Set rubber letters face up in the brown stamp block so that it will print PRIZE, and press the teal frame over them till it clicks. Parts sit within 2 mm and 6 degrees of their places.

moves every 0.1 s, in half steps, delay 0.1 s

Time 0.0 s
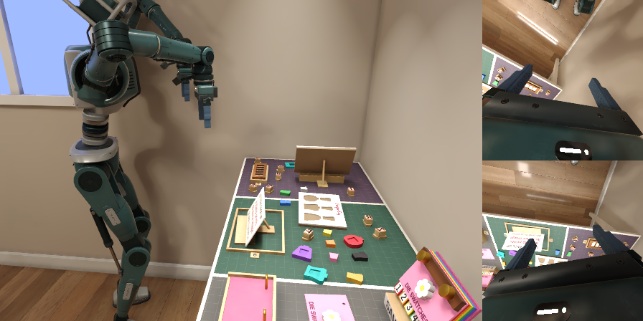C520 R466568521499600500474500597110e418501465 L436560607500600500475500597110e387460639

hold
R500506500 L500506500
R500520500e500518500 L500520500e500518500
R500536500e500536500 L500536500e500536500
R500546500e500544500 L500546500e502544499
R500548500e502542499 L500548500e504542499
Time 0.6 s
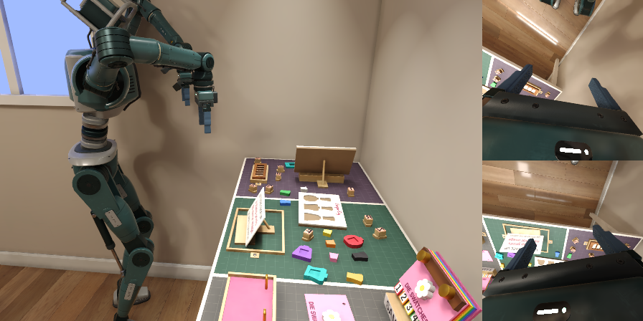C520 R466575521499600500474500597110e418507465 L437567607500600500474500597110e387466639

R500542500e500540500 L500542500e502540499
R500532500e498538501 L500530500e496538501
R500516500e498526501 L500514500e492526502
R500502500
hold
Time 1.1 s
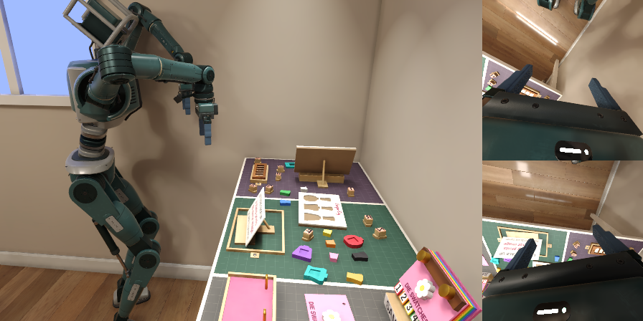C520 R466582521499600500474500597110e418515465 L436574607500600500474500597110e387474639

hold
hold
L500502500
B501499499
B503496497
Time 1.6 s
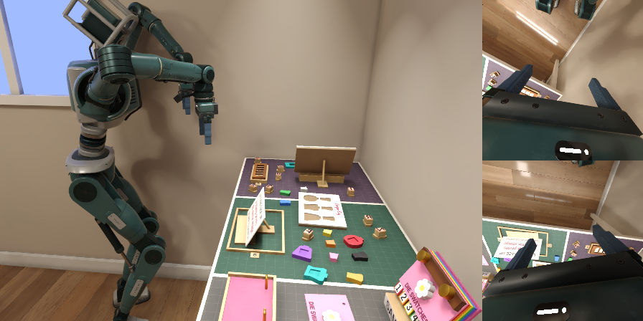C520 R466582521499600500474500597110e418515465 L437574607500600500475500597110e387474639

B505493494
B508490491
B510488488
B512485485
B514482482
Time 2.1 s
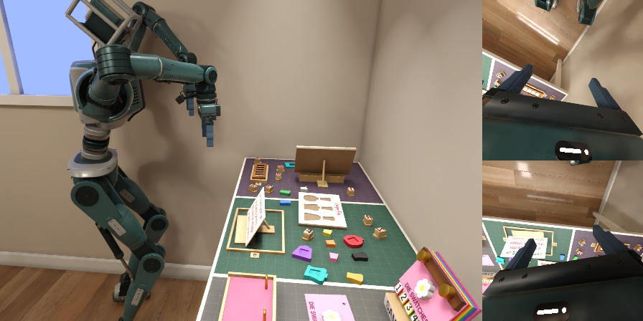C520 R469582512499600499478500598110e419515458 L443574599500600500478500598110e395474633

B516478480
B518476478
B520474476
B522472474
B523470472
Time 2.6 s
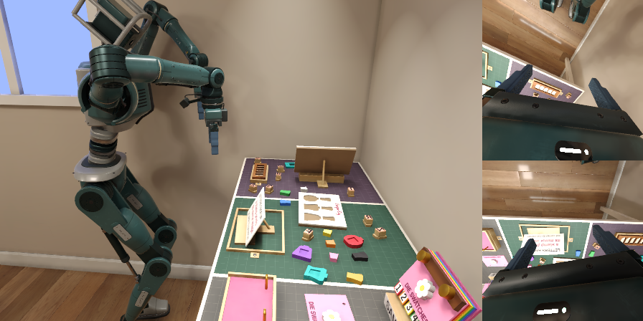C520 R476582491499600500487500599110e421515442 L458574580500600500487500599110e413474618

B524468470
B526466468
B527464467
B528463466
B528462465
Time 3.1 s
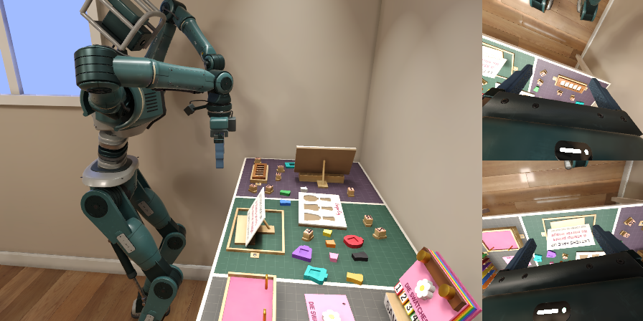C520 R483582462499600500499500600110e422515419 L476574552500600500499500600110e436474595

B529461464
B529461463
B530460463
B530460463
B530461464
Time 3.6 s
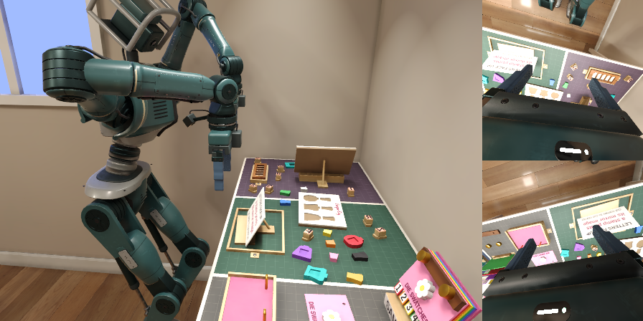C520 R486582426499600500513500599110e420515393 L492574517500600500514500599110e458474565

B529461464
B528462464
B528462464
B528463466
B527464468
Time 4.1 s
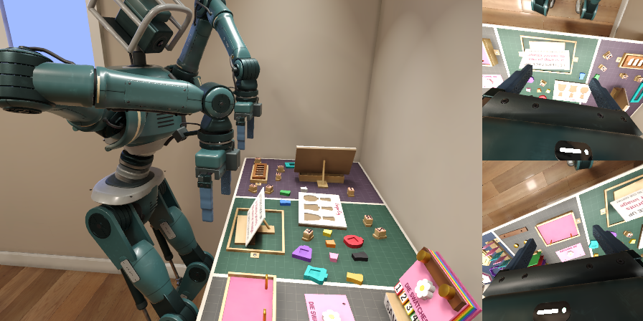C520 R483582393499600500527500596110e414515369 L502574481500600500527500596110e475474534

B526466468
B524468470
B523470472
B521472474
B520474476
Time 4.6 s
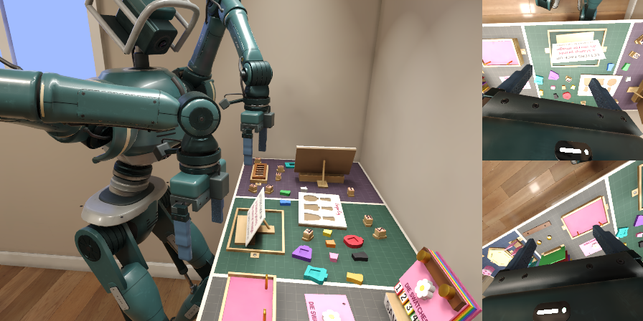C520 R478582365499600500538500593110e406515349 L507574451500600500538500593110e486474506

B518477478
B516479480
B514482483
B512485486
B510488488
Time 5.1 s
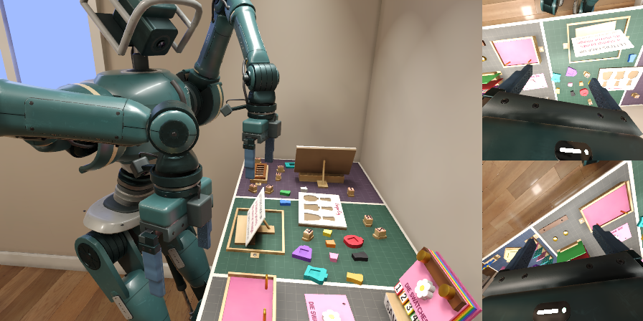C520 R473582348499600500544500590110e400515337 L508574432500600500544500590110e491474488

B507490491
B505493494
B503497497
hold
hold
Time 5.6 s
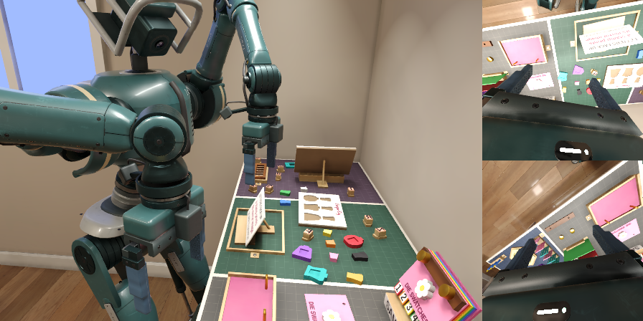C520 R472582343499600500546500589110e399515334 L508574426500600500546500589110e493474483

hold
hold
hold
hold
L510506505500494500460
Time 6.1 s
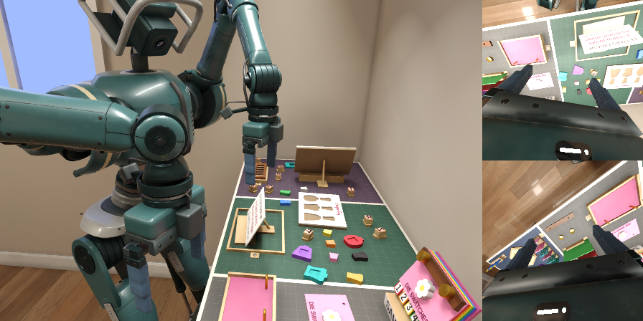C520 R472582343499600500546500589110e399515334 L508574426500600500546500589110e493474483

L525514511500482500460e520506504
L553528521500462500460e545518511
L582544533500444500460e571530517
L597552540500434500460e600548535
L600554544500430500462e611562551
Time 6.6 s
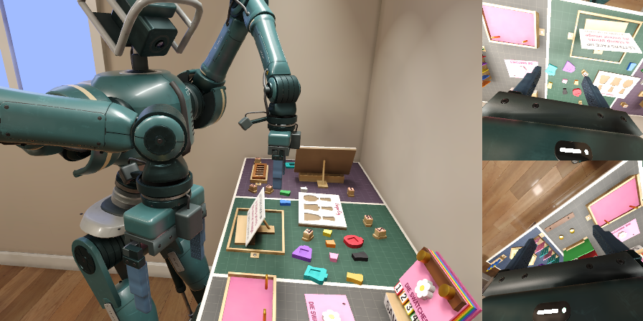C520 R472582343499600500546500589110e399515334 L525583433500600500508500600070e508481488

L602556543500428500500e602572556
L602556543502428499500e586576552
L602556543501428497500e569574545
L602554543501428497500e555572539
L602554543501428497500e546570532
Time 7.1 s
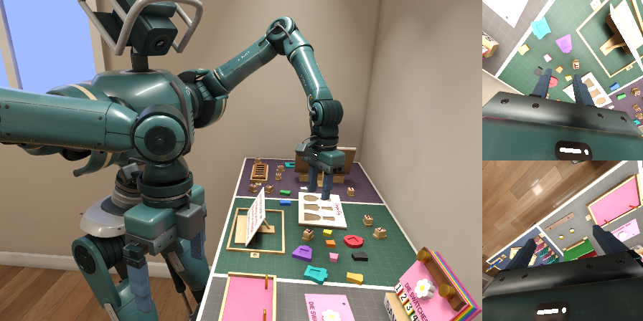C520 R472582343499600500546500589110e399515334 L553598444500600500443499582041e531501501

L601554541499428498500e545578534
L599554542499428498500e541588535
L602554543501428497500e535596531
L602554543501428497500e528596521
L600558544499428498500e522600510
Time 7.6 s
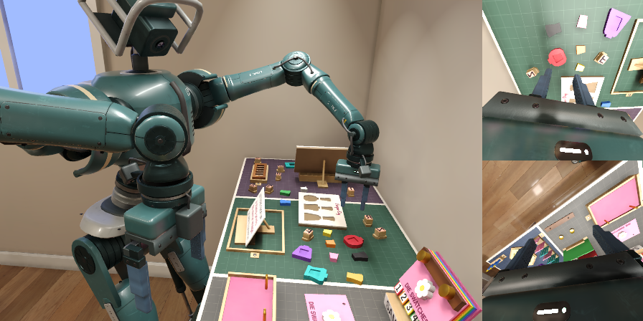C520 R472582343499600500546500589110e399515334 L582613455500600500404500527041e542526509

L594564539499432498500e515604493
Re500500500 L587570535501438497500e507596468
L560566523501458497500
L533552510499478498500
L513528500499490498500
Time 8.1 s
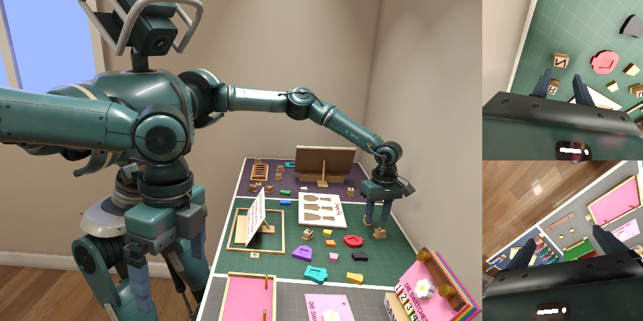C520 R472582343499600500546500589110e399515334 L601630463499600501402499479041e543549502

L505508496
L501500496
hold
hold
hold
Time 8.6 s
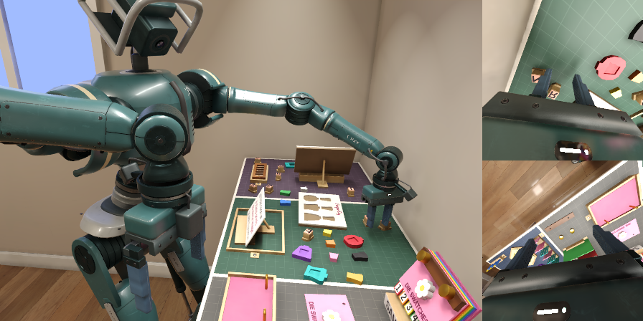C520 R472582343499600500546500589110e399515334 L602631463500600500403500478041e543550502

hold
L499496498
L502478499
L503462501498500501500
L503472503494500500500
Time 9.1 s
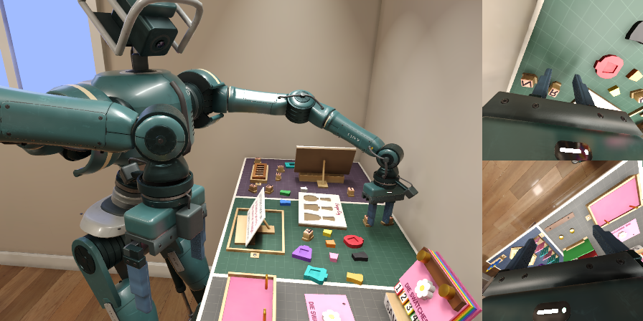C520 R472582343499600500546500589110e399515334 L602627463500600500403500478041e543548503

L509490508487500498500
L519500521473498494500
L529502533459496490500
L536500541451494486500
L539498542449494485500
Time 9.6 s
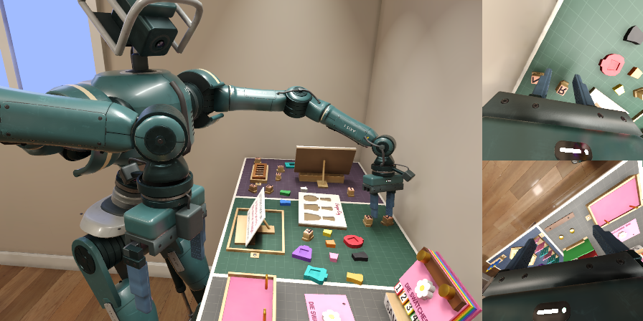C520 R472582343499600500546500589110e399515334 L608625469507595471403500475041e542549520

L538502540450494487500
L536508539454494487500
L524518530469496489500
L512524517483498493500
L506516504
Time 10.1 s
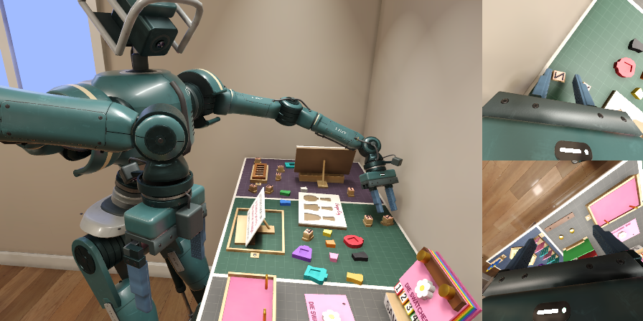C520 R472582343499600500546500589110e399515334 L616628478518578440404500471041e538560530

hold
L499502498500500500500
hold
hold
L502510493500498500500
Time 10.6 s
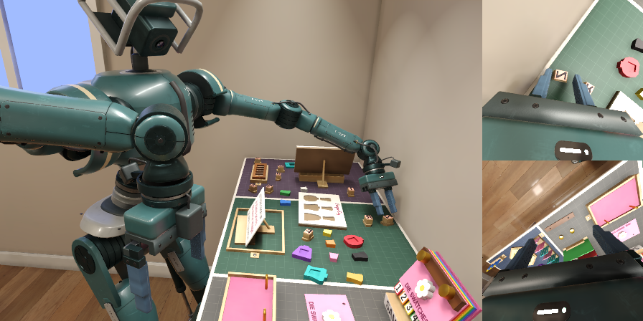C520 R472582343499600500546500589110e399515334 L616629478518578440404500471041e538561529

L505522490500496500500
L503530491
L501530497500498500472
L499522498
L500510500
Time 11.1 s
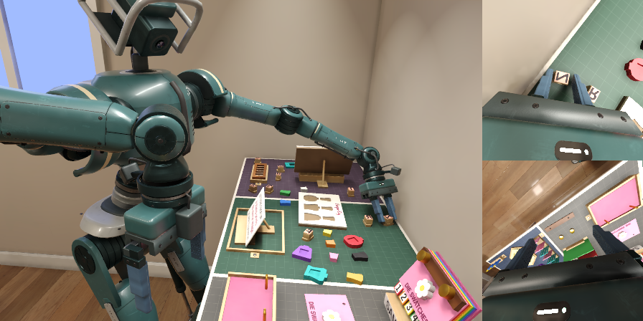C520 R472582343499600500546500589110e399515334 L617635476520577440405500469030e538565525

L498512501
hold
hold
L498498501
L497480503503502501500
L493444504501504502500
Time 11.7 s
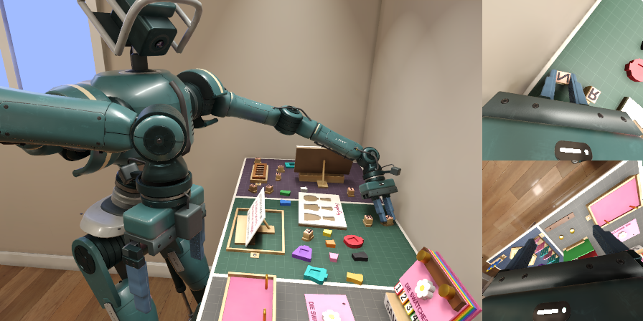C520 R472582343499600500546500589110e399515334 L617634476520578440405500469024e538564526

L483416514500508500500
L460412532500520500500
L438418549499532503500
L426430557499538503500e467458574
L421440561499540503500e464464566
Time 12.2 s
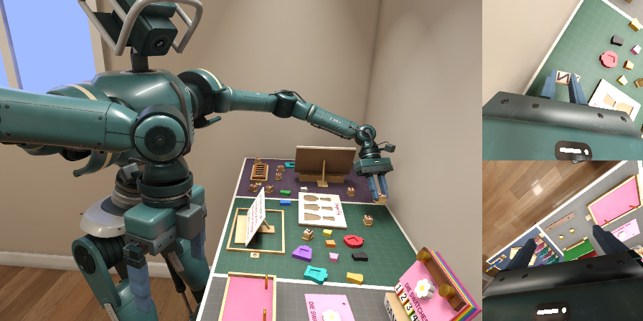C520 R472582343499600500546500589110e399515334 L607613484509578438401500486024e532550546

L418452564499540503500
L418466564499542503500
L420480564499542503500
L420492565501540502500
L422498565501540502500
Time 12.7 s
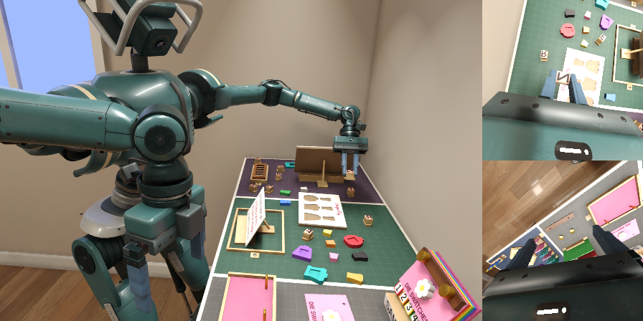C520 R472582343499600500546500589110e399515334 L585604502485578439403500524024e521546561

L428498559499536503500
L450500541499526503500
L473500521501514502500
L488500508
L497500503500502500500
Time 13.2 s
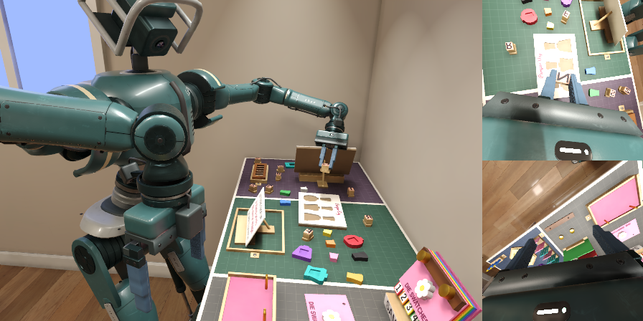C520 R472582343499600500546500589110e399515334 L571604514471578445411500546024e516546566

hold
hold
B499500501
B493502509
B480506524
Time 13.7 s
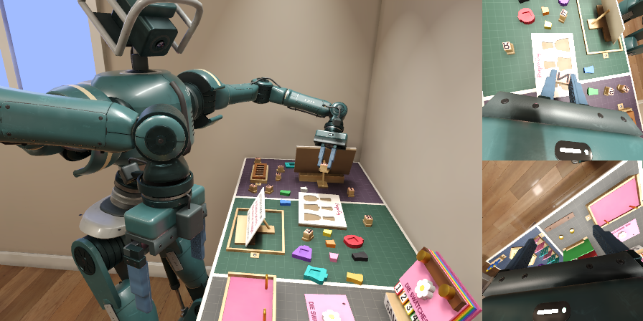C520 R473582344499600500545500589110e399515335 L570604516471578444411500546024e515546567

B466510541
B456513554
B449514562
B446514565
B448513563
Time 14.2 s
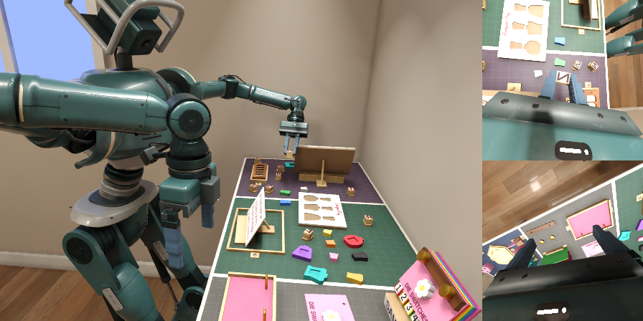C520 R476582372499600500526500597110e407515347 L537604560483578440404500527024e472546599

B453512557
B463510546
B475507531
B489503514
hold
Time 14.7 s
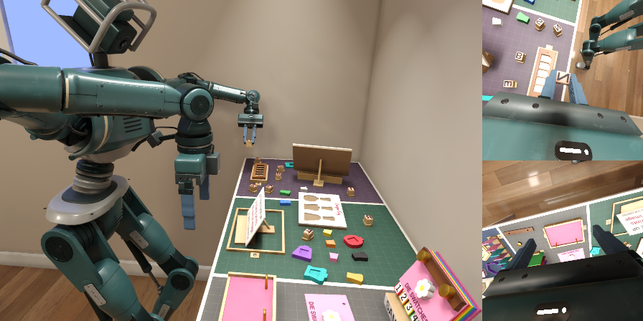C520 R475582393499600499511501599110e410515358 L506604588493578437401500511024e437546616

hold
hold
hold
hold
hold
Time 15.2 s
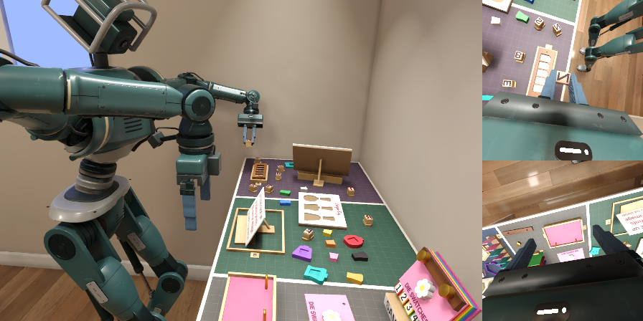C520 R475582392499600500511500599110e410515357 L507604587492578438401500512024e438546615

L504506501
L511516503
L527536504
L541552504500502500500
L545562504
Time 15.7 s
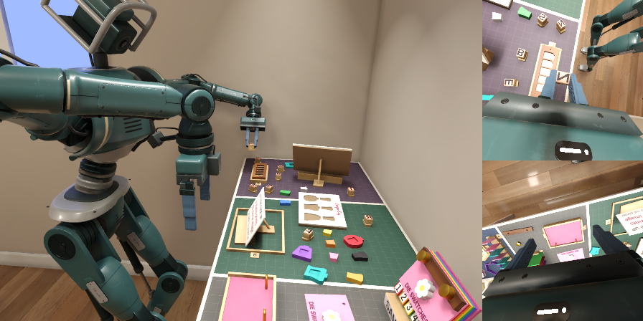C520 R475582392499600500511500599110e410515357 L513611587492578437401500512024e445549612

L544564507
L531554505
L516538503
L507524502
L503514501
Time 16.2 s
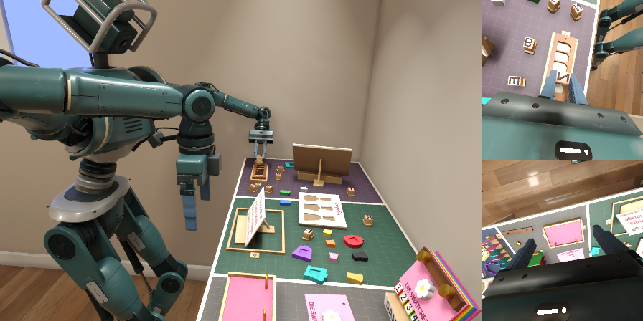C520 R475582392499600500511500599110e410515357 L520623588492578437401500512024e456556605

hold
hold
hold
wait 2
L503502495
L503502491
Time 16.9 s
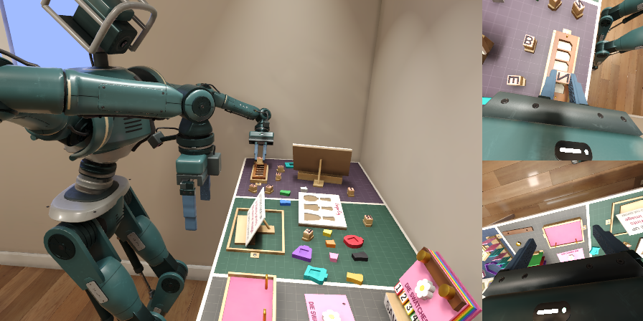C520 R475582392499600500511500599110e410515357 L520624588492578437401500512024e456556604

L505504490
L504504494
L501504497
L500506500
L498510501
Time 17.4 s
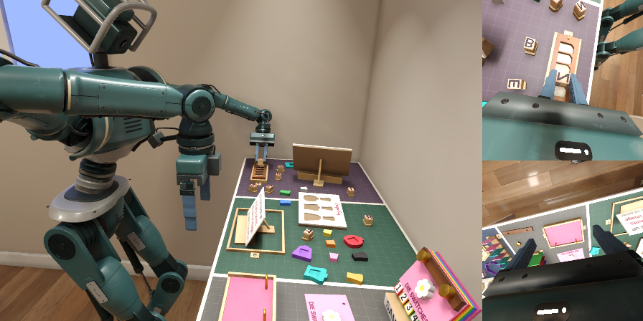C520 R475582392499600500511500599110e410515357 L521626586492578437401500512024e457557604

L500510500
L500510500
L500510500
L500510500
L500506500
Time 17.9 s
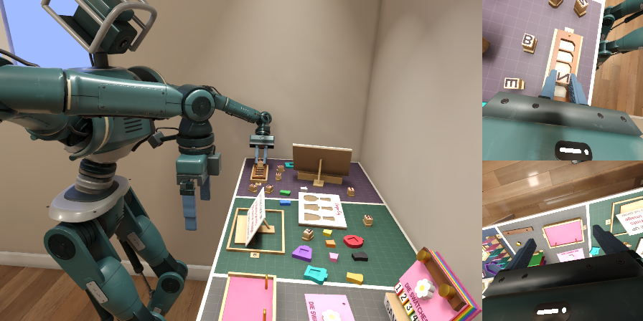C520 R475582392499600500511500599110e410515357 L521629587492578437401500512024e458558603

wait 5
L502498499
hold
hold
hold
L500500500500500500510
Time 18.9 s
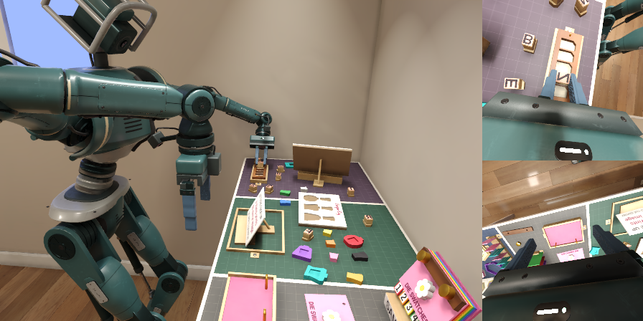C520 R475582392499600500511500599110e410515357 L521629586492578437401500512024e458558603

L500500500500500500508
L500498500
L500494500500500500509
L500478500
L500466500
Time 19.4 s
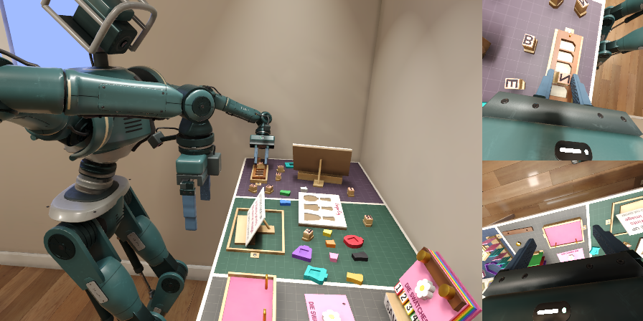C520 R475582392499600500511500599110e410515357 L521626586492578437401500512041e457557603

L500470506506502500500
L499482517512504498500
L499494536526510496500
L497500556542514493500
L498502566550514492500
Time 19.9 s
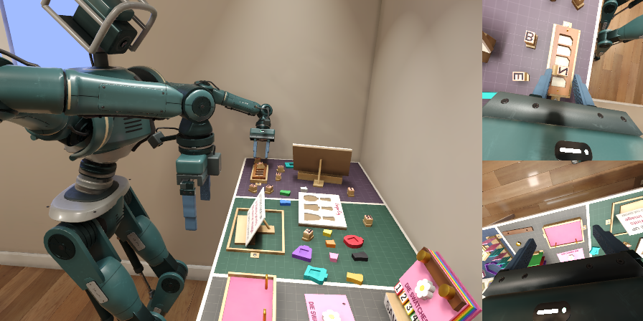C520 R475582392499600500511500599110e410515357 L521622594492589455402500519041e454552606

L499502568551516490500e483470514
L499502570551516488500
L499502570550516486500
L499508568550516486500
L501514561546516485500
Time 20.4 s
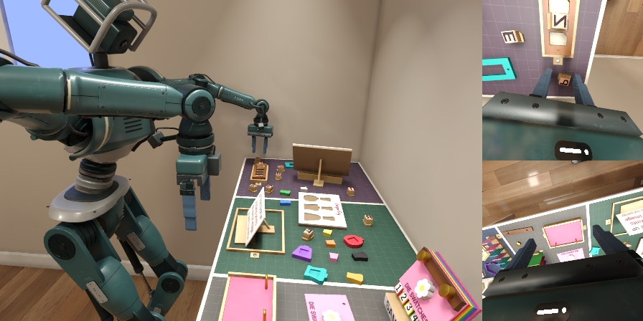C520 R475582392499600500511500599110e410515357 L521624613501600503405500532041e449546610

L501522544532512490500
L502524525517506495500
L501518510508502498500
hold
hold
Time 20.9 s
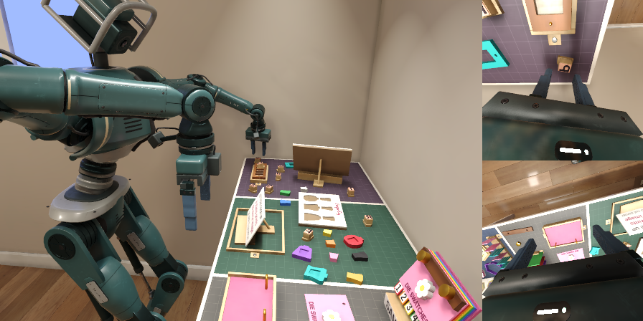C520 R475582392499600500511500599110e410515357 L521628619507598519407500537041e447547611

hold
L497512497500496500500
L496524493500492500500
L496532495
L497532499499498498472
L498522501
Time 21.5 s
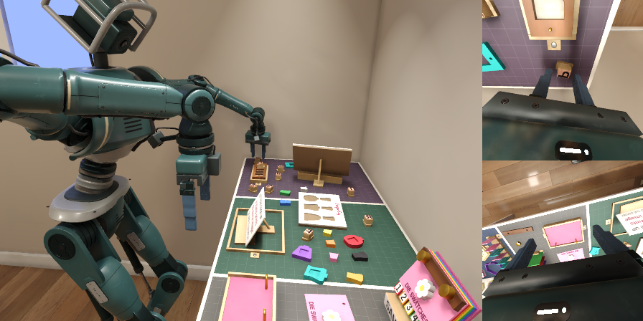C520 R475582392499600500511500599110e410515357 L521634618506598519406500534040e449549610

L500510500
hold
L499502498
hold
hold
L500488500
